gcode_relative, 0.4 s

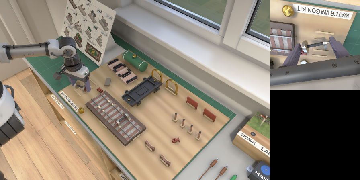R 594 177 70, 0 0 -100, -19 98 0, 75. Base. Camera 236 -476 817, 49 44 -75, 62 -78 -5

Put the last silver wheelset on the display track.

G91 G1 X0.0 Y-41.1 Z12.1 A-0.1 B0.3 C16.1 S71.5
